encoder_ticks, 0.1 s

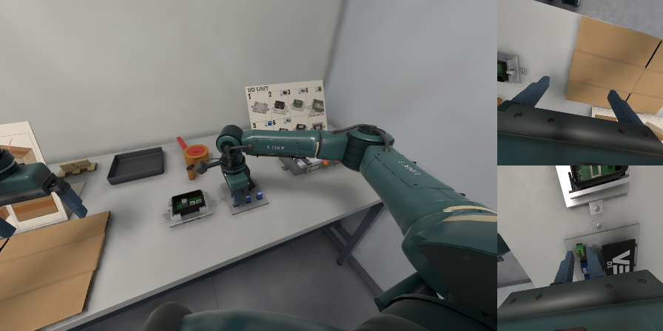R joints 81 34 -87 95 -97 89 -29, 477 -135 43, 0 -1 -100, 100 0 0, 24. L joints 111 54 -106 100 -78 89 -136, 464 274 158, 0 0 -100, 0 100 0, 110. Torso joints 365. Base. Camera 110 -32 466, 73 -29 -61, -37 -93 0
2973,2434,1057,3131,939,3065,1720,24,3312,2665,842,3189,1163,3063,504,110,365,0,0,2048

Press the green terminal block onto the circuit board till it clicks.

2961,2435,1051,3129,928,3052,1718,24,3312,2665,842,3189,1163,3063,504,110,365,0,0,2048
